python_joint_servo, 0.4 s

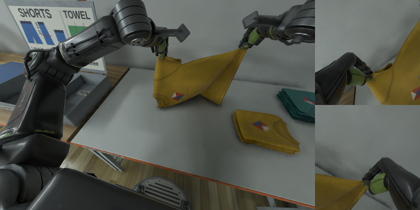R joints 139 39 -125 98 -118 45 -106, 625 -181 317, 53 3 -85, 85 5 53, 0, tips 15 42 122, 21 48 125, 6 48 126, -12 47 122, -27 49 110. L joints 99 40 -67 116 49 -89 65, 529 117 285, 44 -3 -90, -89 6 -45, 0, tips 15 -39 126, 22 -52 126, 6 -49 127, -12 -47 122, -27 -49 110. Torso joints 292. Base. Camera 99 21 460, 65 18 -73, 27 -96 0
right.servo_j([2.428, 0.679, -2.182, 1.711, -2.068, 0.789, -1.849])
right.gripper.move(0.000)
right.move_thumb(0.015, 0.042, 0.122)
right.move_index(0.021, 0.048, 0.125)
right.move_middle(0.006, 0.048, 0.126)
right.move_ring(-0.012, 0.047, 0.122)
right.move_little(-0.027, 0.049, 0.110)
left.servo_j([1.734, 0.695, -1.177, 2.026, 0.858, -1.561, 1.141])
left.gripper.move(0.000)
left.move_thumb(0.015, -0.039, 0.126)
left.move_index(0.022, -0.052, 0.126)
left.move_middle(0.006, -0.049, 0.127)
left.move_ring(-0.012, -0.047, 0.122)
left.move_little(-0.027, -0.049, 0.110)
torso.move(0.292)
base.move(0.000, 0.000, 0.000)

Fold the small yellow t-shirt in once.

right.servo_j([2.401, 0.709, -2.138, 1.762, -2.080, 0.848, -1.842])
right.move_thumb(0.020, 0.066, 0.109)
right.move_index(0.019, 0.029, 0.116)
right.move_middle(0.005, 0.038, 0.120)
right.move_ring(-0.012, 0.048, 0.122)
right.move_little(-0.028, 0.050, 0.110)
left.servo_j([1.736, 0.708, -1.168, 2.033, 0.878, -1.566, 1.135])
left.move_thumb(0.020, -0.078, 0.106)
left.move_index(0.019, -0.031, 0.117)
left.move_middle(0.005, -0.038, 0.120)
left.move_ring(-0.012, -0.048, 0.122)
left.move_little(-0.027, -0.050, 0.110)
torso.move(0.293)
